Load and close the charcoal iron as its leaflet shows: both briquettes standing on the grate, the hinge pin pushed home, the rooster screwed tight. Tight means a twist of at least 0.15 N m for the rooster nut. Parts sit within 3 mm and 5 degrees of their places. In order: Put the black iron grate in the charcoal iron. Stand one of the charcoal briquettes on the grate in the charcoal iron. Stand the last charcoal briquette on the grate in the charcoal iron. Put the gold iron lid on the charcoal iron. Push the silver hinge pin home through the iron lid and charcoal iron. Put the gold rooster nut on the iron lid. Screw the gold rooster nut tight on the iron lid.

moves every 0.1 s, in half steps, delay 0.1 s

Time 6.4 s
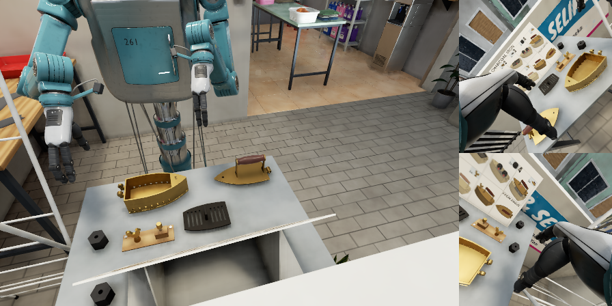C540 R403601362500600500511500401096t515488623i521606624m504606625e347580428 L477594411500600500489500599096t515512623i521394624m504394625e495601476

hold
B501503501
B502509504
B504518507
B506528510
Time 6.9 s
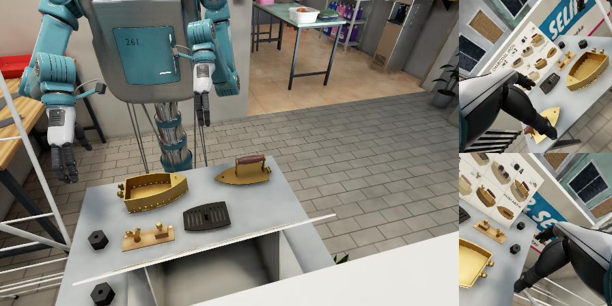C540 R406601361500600500512500401096t515488623i521606624m504606625e349580428 L480594411500600500489500599096t515512623i521394624m504394625e497601476

B508536514
B510544517
B511551519
B512556521
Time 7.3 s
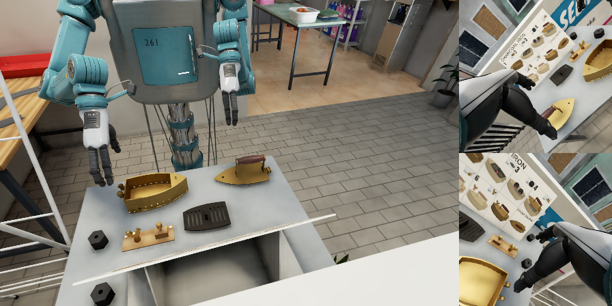C540 R426601359500600500515500401096t515488623i521606624m504606625e367580423 L497594412500600500485500599096t515512623i521394624m504394625e513601477

B513560524
B514564525
B514566526
B514567526
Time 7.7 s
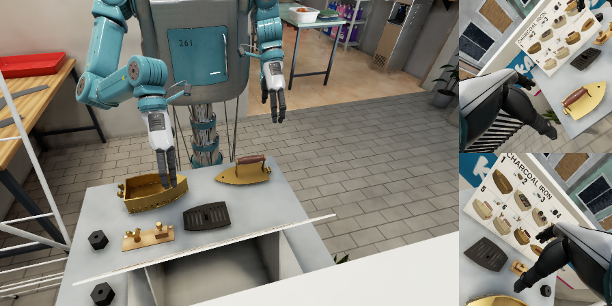C540 R468601357500600500523500403096t515488623i521606624m504606625e399580417 L535594415500600500477500597096t515512623i521394624m504394625e541601481

B514567525
B513565525
B513561524
B512557522
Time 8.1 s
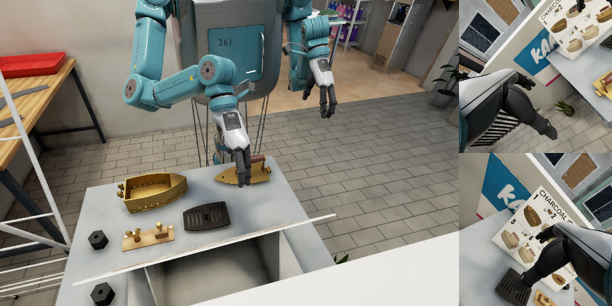C540 R503601359500600500530500404096t515488623i521606624m504606625e436580413 L566594421500600500470500596096t515512623i521394624m504394625e571601488

B511552520
B510545518
B509537515
B507530511
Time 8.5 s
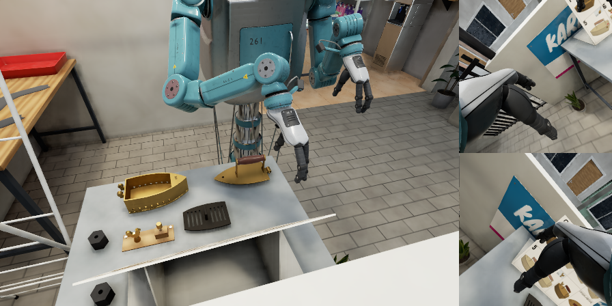C540 R539601362500600500536500407096t515488623i521606624m504606625e464580412 L597594429500600500464500593096t515512623i521394624m504394625e595601495

B505521508
B502512505
hold
hold
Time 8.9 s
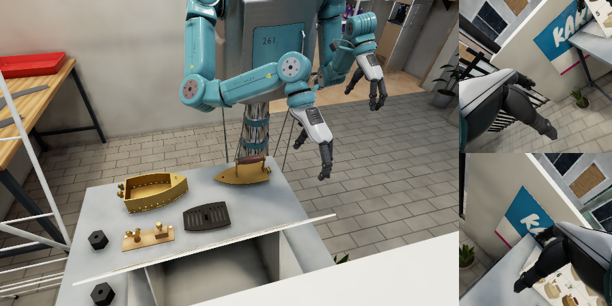C540 R550601364500600500538500408096t515488623i521606624m504606625e477580412 L607594432500600500462500592096t515512623i521394624m504394625e605601499

hold
hold
hold
hold
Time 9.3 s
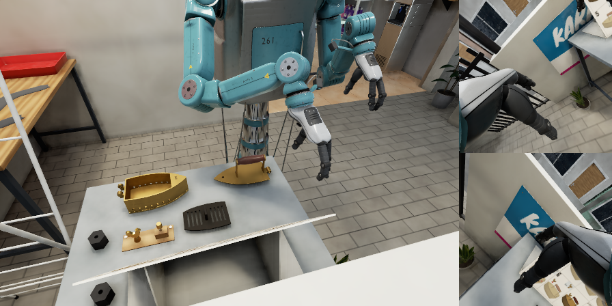C540 R549601364500600500538500408096t515488623i521606624m504606625e476580412 L606594431500600500462500592096t515512623i521394624m504394625e605601499

hold
R483490498500490500500t500504501i500496501m500496500
R466484497500480500500t500510501i500490501m500490500
R443488494500472500500t500510501i500488501m500488500
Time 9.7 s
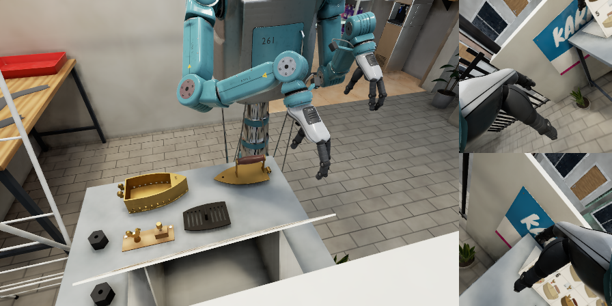C540 R547599364500600500542500409096t515490624i521603625m504604625e475580412 L606594431500600500462500592096t515512623i521394624m504394625e605601499

R428498492500466500500t500512500i500488500m500488500
R422508491500462500500t500512500i500489500m500488500
R421514493500462500500t500512500i500489500m500488500
R419518492502462501500t500513500i500489500m500488500
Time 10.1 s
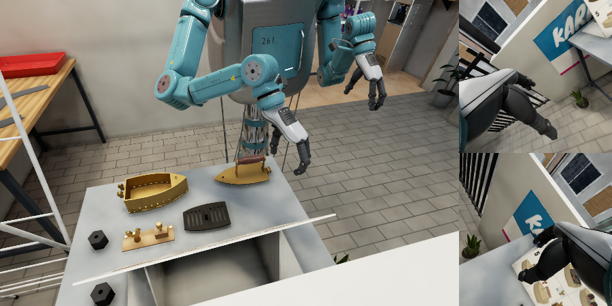C540 R532600362500600500563500423067t515506624i521587626m504588625e459577413 L606594431500600500462500592096t515512623i521394624m504394625e605601499

R421520493502462501500t500511500i500489500m500488500
R422524491501462498500t500499500i500499500m500499500
R422528491501462498500t500509499i500493499m500497499
R424530492500462500500t500501500i500497500m500497500
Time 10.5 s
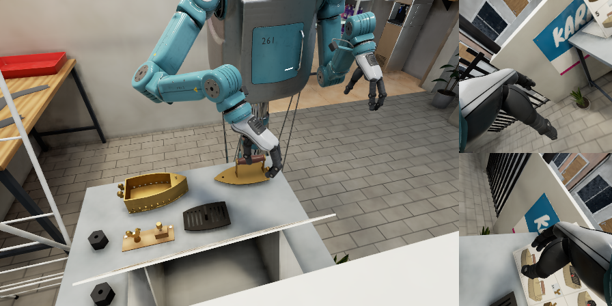C540 R516604361500600500582500443049t515514625i521578626m504578625e443573417 L606594431500600500462500592096t515512623i521394624m504394625e605601499

R426534493500462500500t500504500m500495500
R428538492500460500500t500507499i500495499m500498500
R430542493500460500500t502523495i500485497m500494498
R432546493500462500500t500502500i500498500m500499500
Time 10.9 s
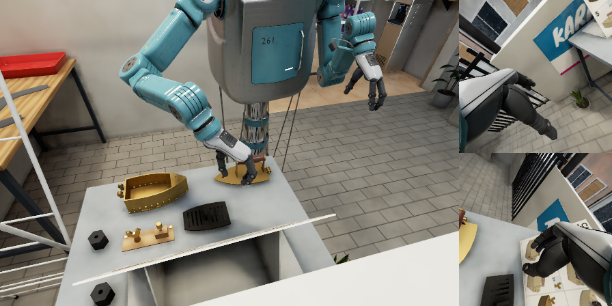C540 R501611359501600500595500468035t515523624i521571625m504574625e434569420 L606594432500600500462500592096t515512623i521394624m504394625e605601499

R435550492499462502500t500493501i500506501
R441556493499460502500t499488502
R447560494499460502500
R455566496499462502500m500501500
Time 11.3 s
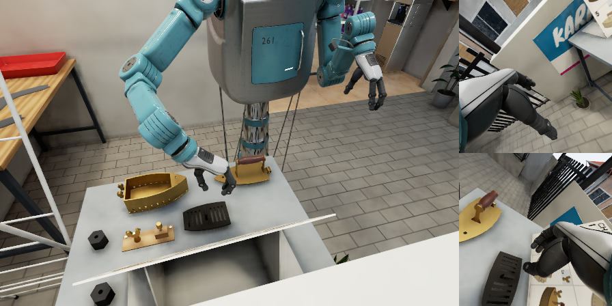C540 R487622358501600500600499495037t515521624i521573625m504573625e434569420 L606594432500600500462500592096t515512623i521394624m504394625e605601499

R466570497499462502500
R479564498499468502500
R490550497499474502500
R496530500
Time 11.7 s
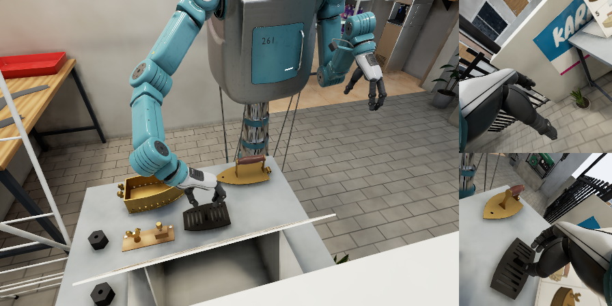C540 R481634357501600500598499517038t515520624i521573625m504573625e442571416 L606594431500600500462500592096t515512623i521394624m504394625e605601499

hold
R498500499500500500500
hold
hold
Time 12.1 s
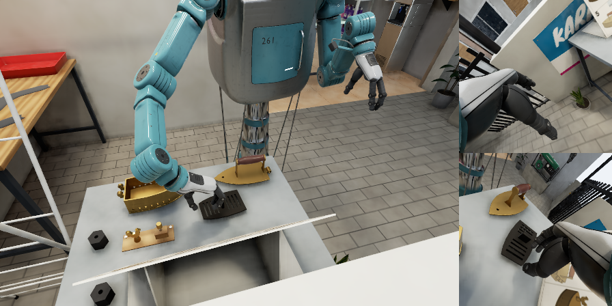C540 R481638357500600500597500524038t515520624i521573625m504573625e446572414 L606594432500600500462500592096t515512623i521394624m504394625e605601499

hold
R511490510500496500500
R523480522500492500500
R538482536500490500500
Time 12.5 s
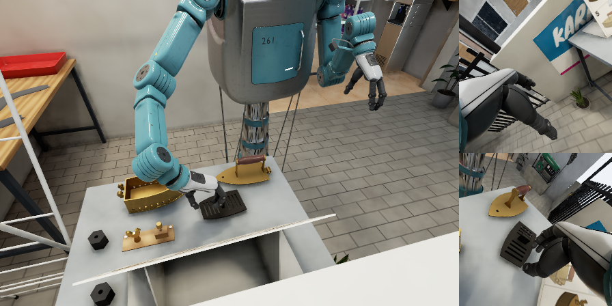C540 R482637358500600500597500525038t515520624i521573625m504573625e445572414 L606594431500600500462500592096t515512623i521394624m504394625e605601499

R549496546502488501500
R545512540502488501500
R532520529500490500500
R517516515
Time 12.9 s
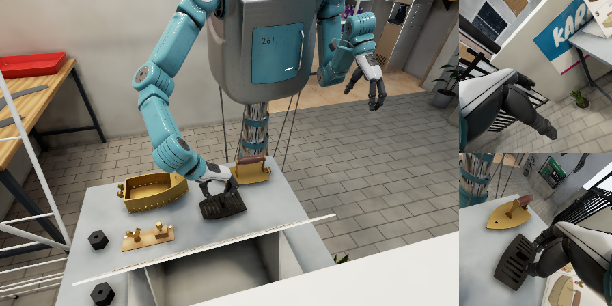C540 R491637366500600500594500533038t515520624i521573625m504573625e443574418 L606594432500600500462500592096t515512623i521394624m504394625e605601499

hold
hold
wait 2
R500510500t500503500i500498500m500498500
R500522500t500505500i500495500m500495500
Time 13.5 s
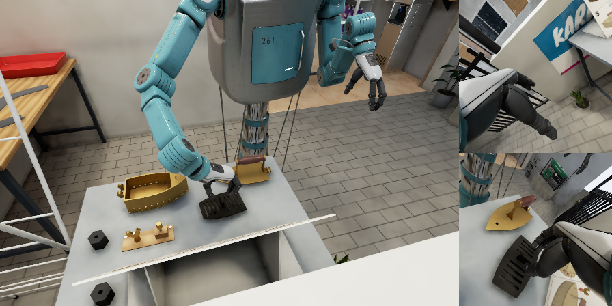C540 R492638367500600500594500534038t515520624i521573625m504573625e444575419 L606594431500600500462500592096t515512623i521394624m504394625e605601499

R500532500
R500534500t500504500i500495500m500495500
R500530500t500503500i500495500m500495500
R498522499t500503500i500495500m500495500
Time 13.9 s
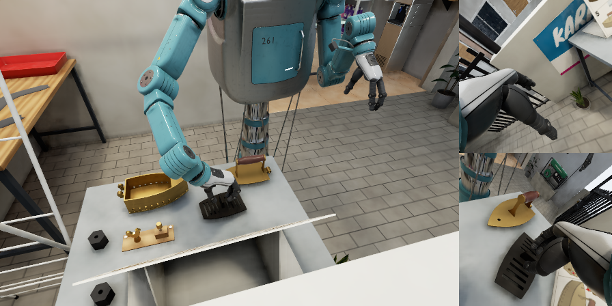C540 R492644367500600500594500534028t515525624i521568625m504568625e446577418 L606594431500600500462500592096t515512623i521394624m504394625e605601499

R500512500t500503500i500495500m500495500
Rt500504500i500495500m500495500
Rt500504500i500495500m500495500
Rt500504500i500495500m500495500
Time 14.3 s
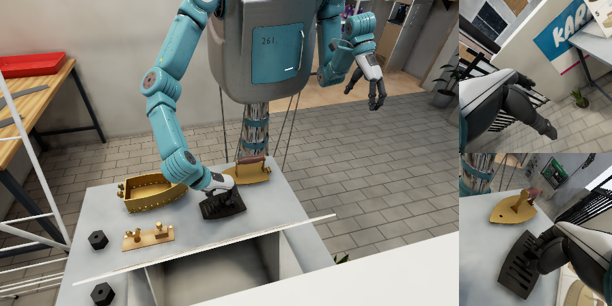C540 R492647367500600500594500534018t515529624i521562625m504562625e448578418 L606594431500600500462500592096t515512623i521394624m504394625e605601499

Rt500504500i500495500m500495500
Rt500504500i500495500m500495500
Rt500504500i500498500m500499500
Rt499504500i500501500m500501500
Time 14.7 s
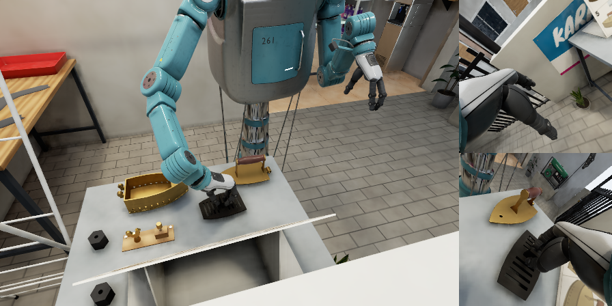C540 R492647367500600500594500534008t516534624i521556626m504556626e448578418 L606594432500600500462500592096t515512623i521394624m504394625e605601499

Rt500502499i500497499m500498499
Rt500507497i499492497m500495498
Rt501513495i499488495m500493497
Rt502516494i499488495
hold
R500492500500506500500t502515495i499490496
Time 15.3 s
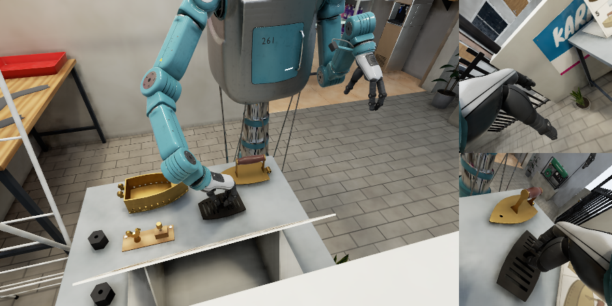C540 R492647367500600500594500534003t515536624i521554625m504554625e448578418 L606594431500600500462500592096t515512623i521394624m504394625e605601499

R498476499499518502500
R496462500499534502500
R492454503498550504500
R487452505498560504500
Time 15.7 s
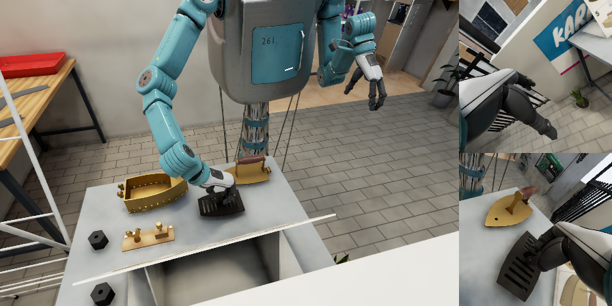C540 R492643367499600499597501522003t515536624i520554625m504555625e443577421 L606594431500600500462500592096t515512623i521394624m504394625e605601499

R482452505496564503500e429470541
R476456504496564503500
R471458506496564503500
R468464507496564503500
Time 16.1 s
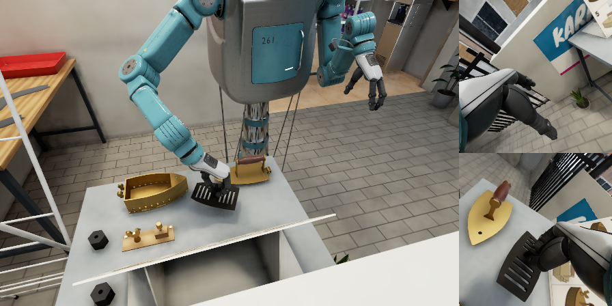C540 R488634368495600498597505478003t515536624i520554625m504555625e428572430 L606594431500600500462500592096t515512623i521394624m504394625e605601499

R465466507495564502500
R462470508492564503500
R461474507492564503500e472488540
R459478507495564502500e483506543
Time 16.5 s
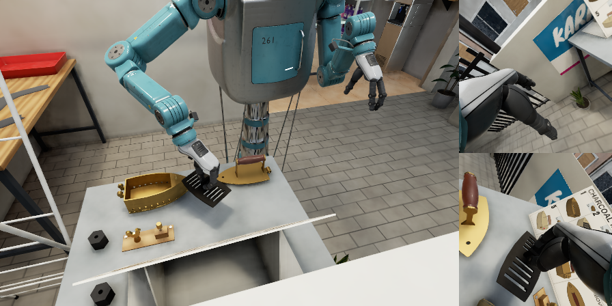C540 R480627369491600497578505437003t515536624i520554625m504555625e418564437 L606594431500600500462500592096t515512623i521394624m504394625e605601499

R456480508495564502500
R455482509492564503500
R454484508491564505500
R454486508491566505500
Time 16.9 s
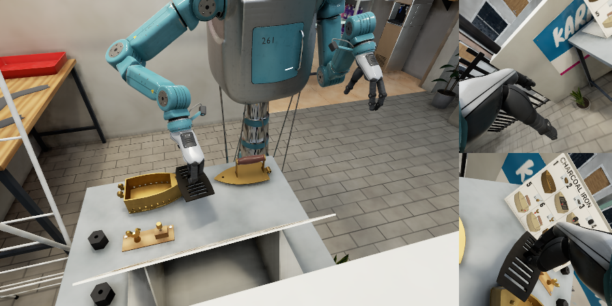C540 R471623371489599497542502409003t515536624i520554625m504555625e416567446 L606594431500600500462500592096t515512623i521394624m504394625e605601499

R454488508489566504500
R453492510490564502500
R453494510490564502500
R454496508489564504500
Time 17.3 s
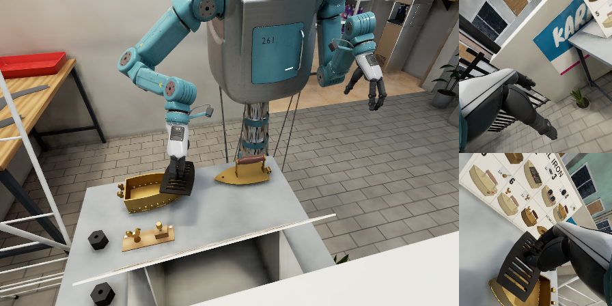C540 R461620373485599495497495400003t515536624i520554625m504555625e420576454 L606594431500600500462500592096t515512623i521394624m504394625e605601499

R454496508487564503500
R454500508487564503500
R453502510487562503500t500515495i500489496
R455504509487562503500e538532494
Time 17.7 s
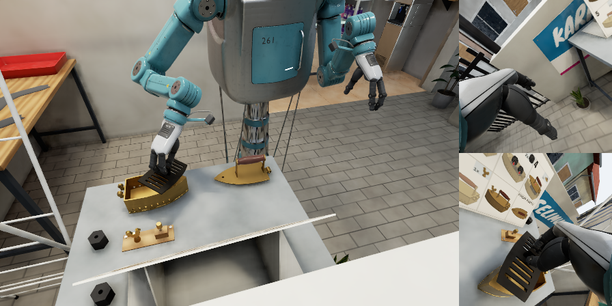C540 R451619374482598494453486413003t515536624i520554625m504554625e427584457 L606594431500600500462500592096t515512623i521394624m504394625e605601499

R455506509488564501500e538528490
R456510508487562500500e539528488
R458514508486560502500e541526489
R465520507487554503500e539524488
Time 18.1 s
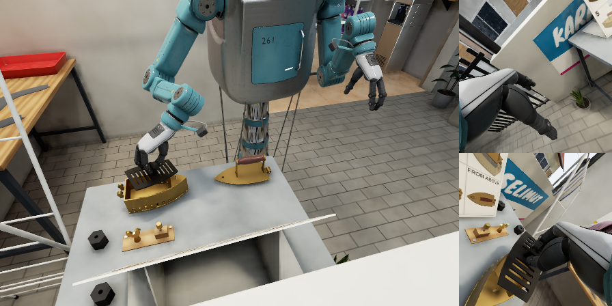C540 R441620376478597493421478443003t515536624i521554625m504555625e435590457 L606594431500600500462500592096t515512623i521394624m504394625e605601499

R478524505490542502500e535518488
R490522502493526501500
R499510502497512501500
hold
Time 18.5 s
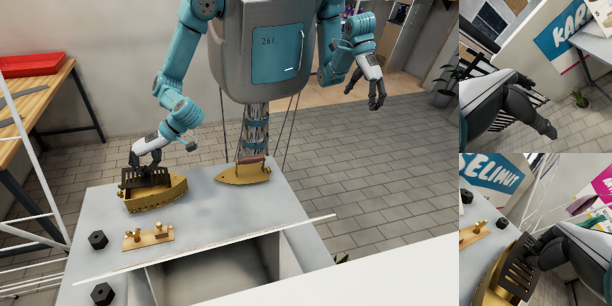C540 R436625377475597493408474472003t515536624i521554625m504555625e442594455 L606594431500600500462500592096t515512623i521394624m504394625e605601499

hold
hold
R500510500496500505500
R499522497490500511500
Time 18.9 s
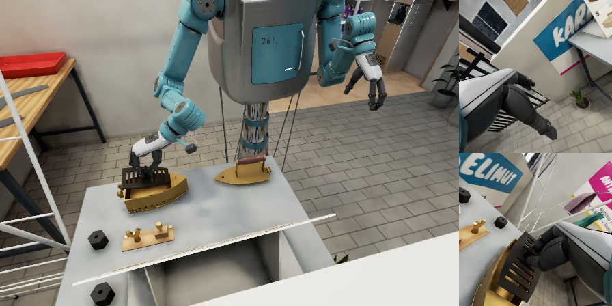C540 R436625377475596493407474474003t515536624i521554625m504555625e443595454 L606594431500600500462500592096t515512623i521394624m504394625e605601499

R500530500493500510500
R502532501
R504534502
R504532502t502515495
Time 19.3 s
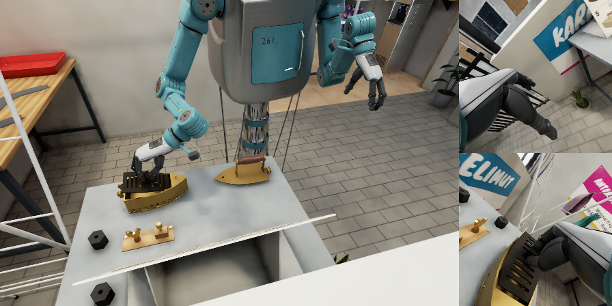C540 R436631377469595489409468475003t515536624i521554625m504555625e444596456 L606594431500600500462500592096t515512623i521394624m504394625e605601499

R502530501
R500528500500500496500
R496524498504500487500
R494520499506500478500
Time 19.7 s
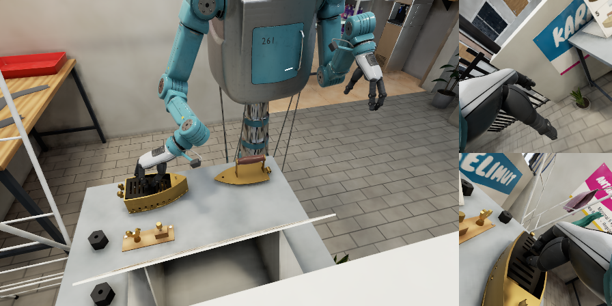C540 R436638377471595489408469475003t515536624i521554625m504555625e446597457 L606594431500600500462500592096t515512623i521394624m504394625e605601499

R492516498507500472500e487494498
R492514498507500472500
R493510496506500478500
R496506500504500487500
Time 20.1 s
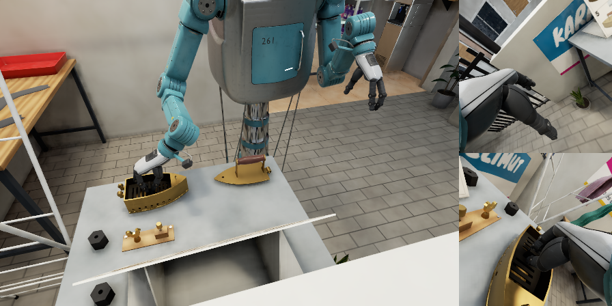C540 R435642377486599493405484474003t515536624i521554625m504555625e444596457 L606594431500600500462500592096t515512623i521394624m504394625e605601499

R498502499
R500500500501500498500
hold
hold
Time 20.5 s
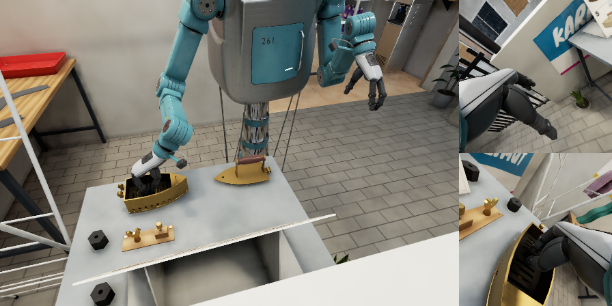C540 R435644377494600496404493474003t515536624i521554625m504555625e444596457 L606594431500600500462500592096t515512623i521394624m504394625e605601499

Rt502511496i499492497m501496499
Rt500504499i500497499m500499500
Rt500499500i500501500m500501500
Rt500499500i500501500
Rt500498500i500502500m500502500
Rt500498500i500502500m500502500
Rt500495500i500507500m500507500
Ri500507500
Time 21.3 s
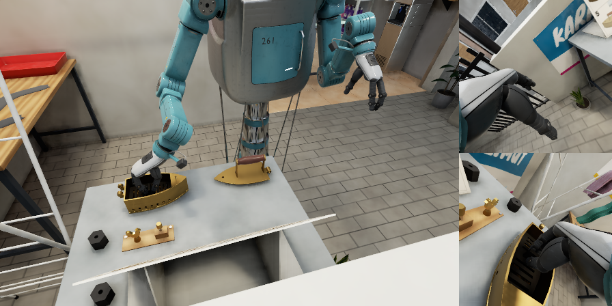C540 R435643377494600496404493474009t515534624i521557626m504557626e444596457 L606594431500600500462500592096t515512623i521394624m504394625e605601499

Rt500498500
hold
R500498500
R500478500
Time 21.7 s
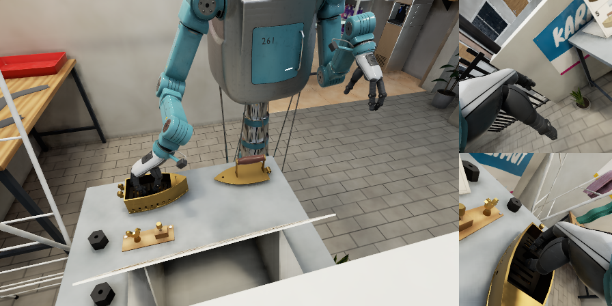C540 R435643377494600496404493474019t515530624i521563626m504563626e444596457 L606594431500600500462500592096t515512623i521394624m504394625e605601499

R500456500
R499444502
R499446502
R500466500
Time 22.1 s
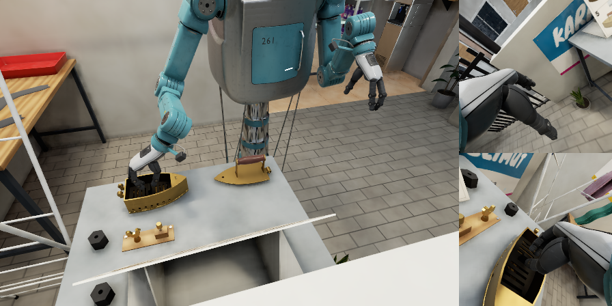C540 R435637377494600496404493474019t515530624i521564626m504564626e443595456 L606594431500600500462500592096t515512623i521394624m504394625e605601499

hold
hold
hold
hold
R491486487501494498500t500497500i500502500m500503500
